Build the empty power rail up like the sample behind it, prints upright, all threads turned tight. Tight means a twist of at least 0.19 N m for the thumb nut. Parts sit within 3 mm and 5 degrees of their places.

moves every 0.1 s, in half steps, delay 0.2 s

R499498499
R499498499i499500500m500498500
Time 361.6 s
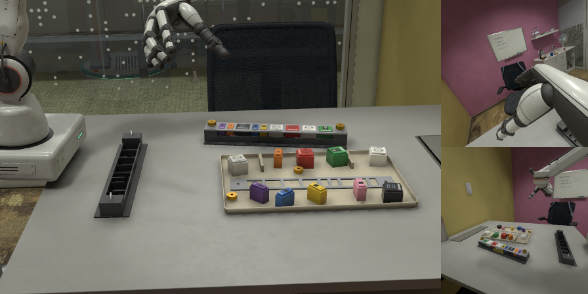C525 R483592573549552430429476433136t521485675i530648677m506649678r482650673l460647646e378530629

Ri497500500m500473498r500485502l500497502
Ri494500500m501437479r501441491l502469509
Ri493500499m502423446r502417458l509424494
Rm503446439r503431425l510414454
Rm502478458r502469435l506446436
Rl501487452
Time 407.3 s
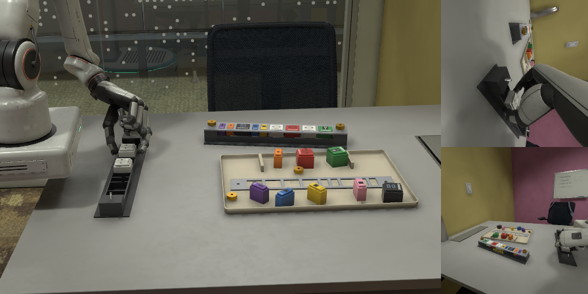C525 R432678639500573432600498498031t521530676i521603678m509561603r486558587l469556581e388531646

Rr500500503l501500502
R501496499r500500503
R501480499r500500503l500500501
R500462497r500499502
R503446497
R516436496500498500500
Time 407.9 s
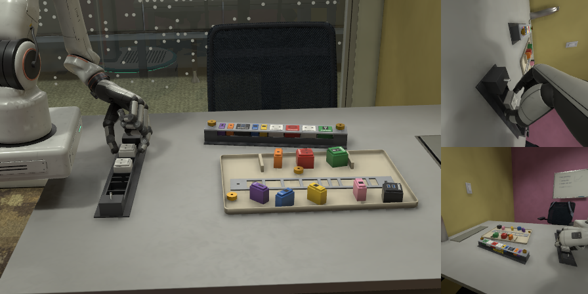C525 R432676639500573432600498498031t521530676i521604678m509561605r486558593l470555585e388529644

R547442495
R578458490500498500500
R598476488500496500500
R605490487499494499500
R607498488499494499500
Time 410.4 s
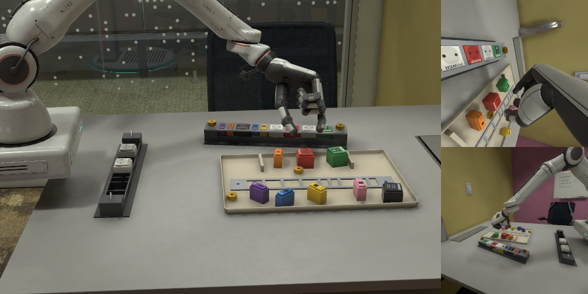C525 R557661625512574434598501520031t521530676i521604678m509561605r486557594l470555585e439549624

R555532492500496497500
R530536497
R510534499
R500520500
hold
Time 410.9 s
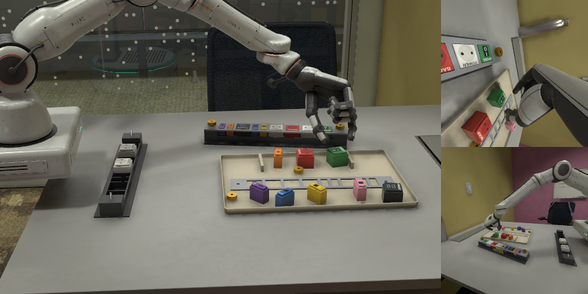C525 R575667623514575435598501522031t521530676i521604678m509561605r486557594l470555585e449564624

hold
hold
hold
hold
hold
hold
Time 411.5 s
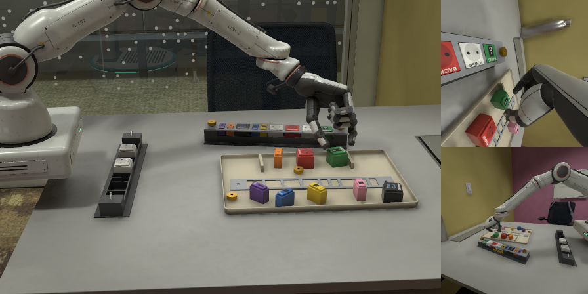C525 R575670623515574435597500523031t521530676i521604678m509561605r486557594l470555585e450565624

R496510498
R496520498
R497526497500498500500
R499522499
R499520499
R499514499
R499504499
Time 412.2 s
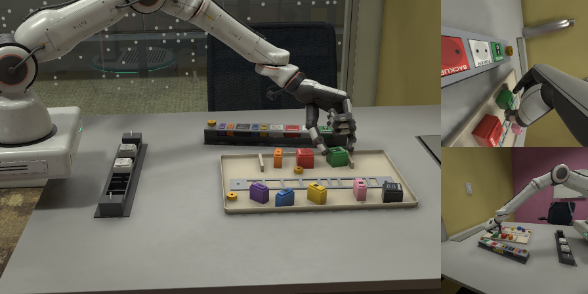C525 R575675623516575435597500523031t521530676i521604678m509561605r486557594l470555585e451568624

hold
hold
Rt500504501i500495500
hold
Rt500504500i500495500
Rt500505500i500499500
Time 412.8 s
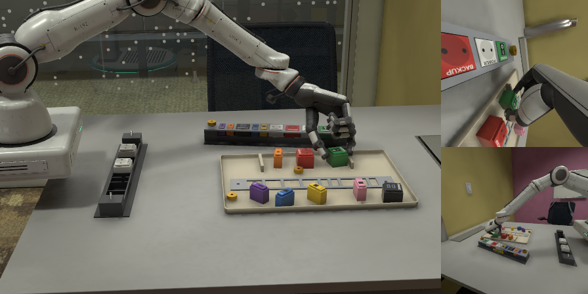C525 R575677623516575435597500524028t521532677i522602678m509561605r486557594l470555585e451569624

Rt500505500
Rt500504500
Rt500505500
Rt500504499i500494499
Rt501509497i501487497m500500496r500501497l501501497
Rt501515496i502480496m500499495r500500496l501501496
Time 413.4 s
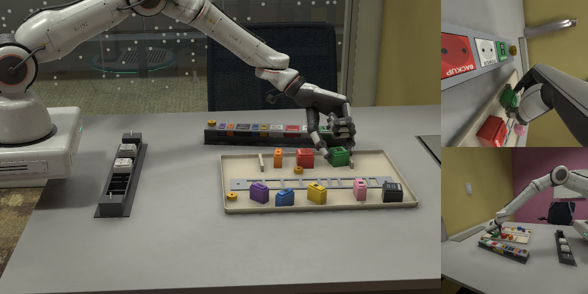C525 R575677623516575435597500524022t521538677i522602679m509561605r486557594l470555585e451569624

Rt501515496i502480495r500500496
Rm500500495r500500496l501501496
Rm500500495r500500496
Rr500500496l501501497
Rm500500496r500501496l500500497
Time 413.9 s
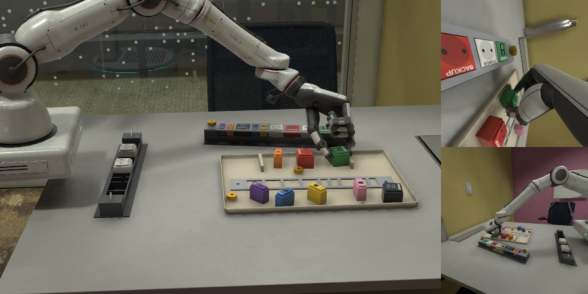C525 R575678624516575435597500524019t522540676i521601678m509561600r486557589l470557580e451569624

R497488497m500500496r500501496l500500497
R499470499m500500496r499501496l500501497
R499446499t500514496m500501497r499501497l500501497
R497428500
R479428503t500516496m500502498r500502498l500501498
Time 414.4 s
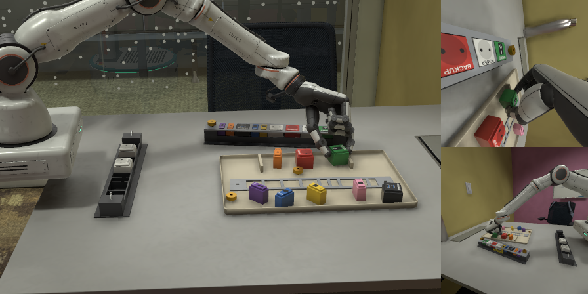C525 R575675623516574435597500523019t522539676i521599678m509561592r486558583l470558575e451568624

R443438509501502501500
R415458514501504501500
R400478516500504500500m500501499r499502499
R392494516499506501500
R393498517500508503500
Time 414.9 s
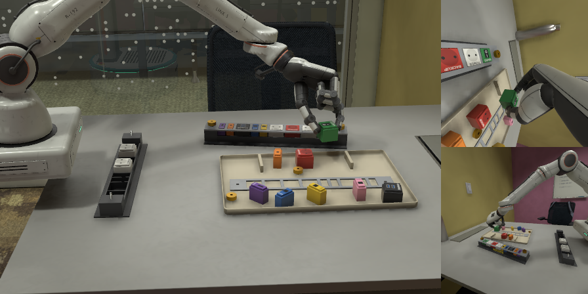C525 R564659626516575436597499523020t521539676i521599678m509563590r486560580l469559572e441551623

R392500519500508503500
R390500517499508501500
R392500516497508503500
R393500517498508504500
R392500519500508503500
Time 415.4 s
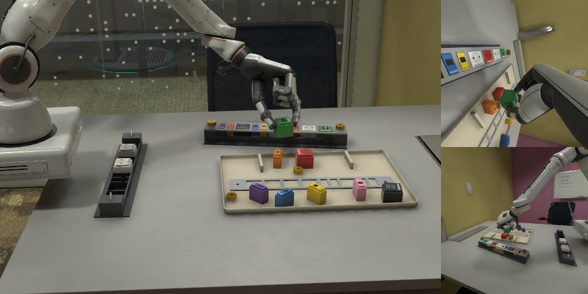C525 R535658631514575435598498519021t521539676i521599678m509564589r485561579l469559572e427537625

R393500517500508503500
R393500517498510504500
R390500517498510504500
R390500517500508503500
R395500516500508503500
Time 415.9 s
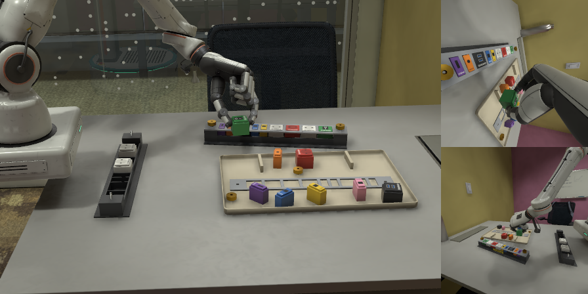C525 R506658637510575435599499513021t521539676i521599678m509564589r485561579l469559572e414530628

R392500516499510501500
R392500519499508501500
R392502519500508503500
R393500517498508504500
R393500517498508504500
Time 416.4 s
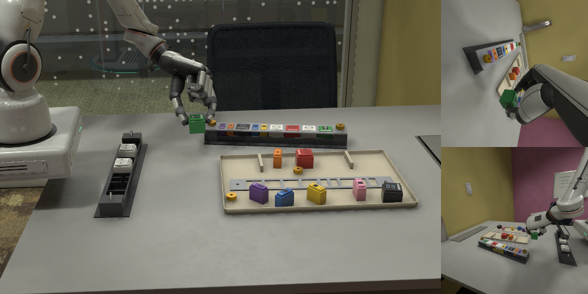C525 R477658642506575434600498507021t521539676i521599678m509564589r485561579l469559572e401525629

R393500517500508503500
R395502519500508503500
R399506517
R410514515500506506500
R426524511
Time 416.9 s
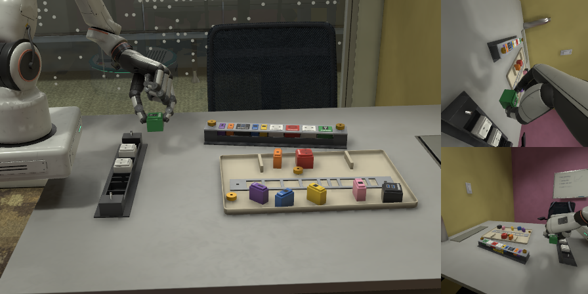C525 R448658647503575434600497502021t521539676i521599678m509564589r485561579l469559572e389523631

R450530508500504503500
R476530503
R492524500
R499512499
hold
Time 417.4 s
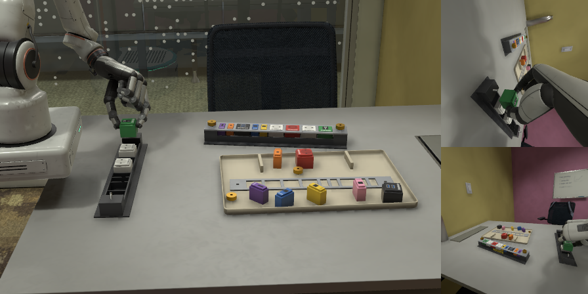C525 R432664651501575433600498500021t521539676i521599678m509564589r485561579l469559572e384525637

hold
hold
hold
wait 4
R501502499499500501500
R503508497496500501500
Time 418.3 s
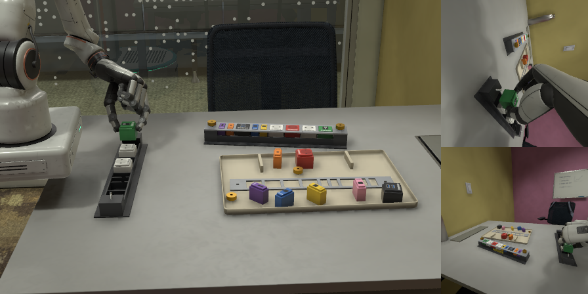C525 R431666651500575434600499499021t521539676i521599678m509564589r485561579l469559572e385526639

R503518497
R501526499
R500524500500500500500
R499520499
R500516497
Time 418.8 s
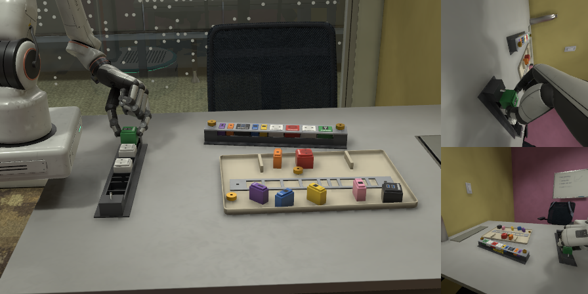C525 R432670651499573432600500499021t521539676i521599678m509564589r485561579l469559572e386528643

R500512497
hold
R500502497
hold
hold
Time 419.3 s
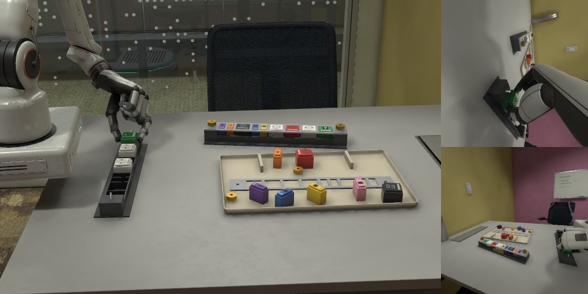C525 R432674651500573432600500499021t521539676i521598677m509564589r485561579l469559572e387531646

R499508499
R499516499
R500518497
R500514497t500513497i502487498
R499508499t500504499i501496499
Rt500499500i500501500
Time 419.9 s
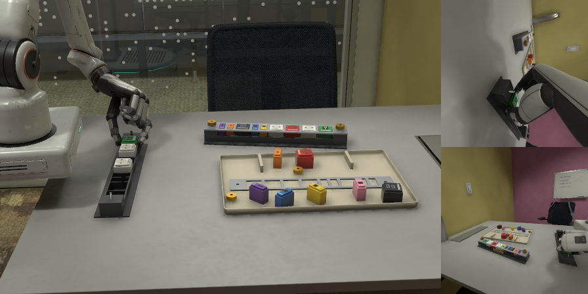C525 R432677651500573432600500499021t521539676i521598677m509564589r485561579l469559572e387532648

Rt500499500i500501500
R501500499t500498500i500501500
Rt500498500i500502500
Rt500496500i500503500
hold
Rt500495500i500501500m500499505r500498503l501498503
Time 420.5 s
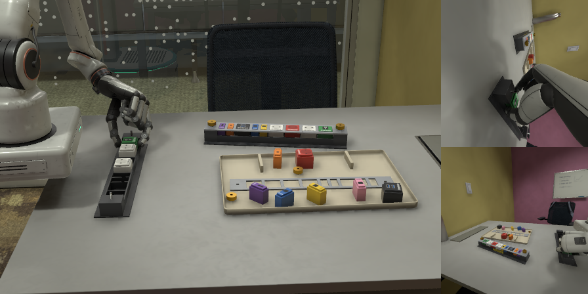C525 R432678651499573432600500499025t521536676i521601678m509564589r485561579l469559572e388533649

Ri500499500m500499508r500499505l500498505
Rt501497500i500499500m500499508r501496506l501496505
Rm500500509r501498508l500498507
Rm500499508r500500506l501500505
Rm500500503r499501505l501500505
